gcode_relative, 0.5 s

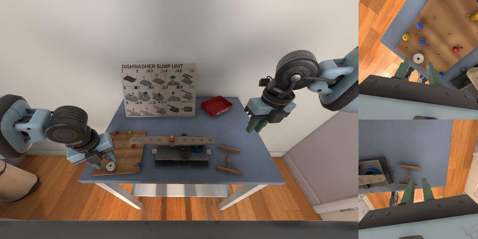R 447 -262 162, 0 0 -100, 11 -99 0, 21. L 373 270 61, 0 0 -100, 51 -86 0, 45. Base. Head 0 46. Camera 178 0 488, 69 0 -72, 0 -100 0

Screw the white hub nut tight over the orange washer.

T2 G91 G1 X-0.4 Y0.5 Z-18.7
